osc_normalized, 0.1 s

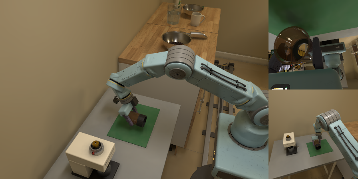R 574 70 64, -49 3 -87, -4 -100 -1, 59. Base. Camera 340 717 813, 27 -71 -65, -94 -35 0

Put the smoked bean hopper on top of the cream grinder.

[0.033, 0.037, 0.097, 0.007, -0.067, 0.106, -0.38, 0.000, 0.000, 0.000]
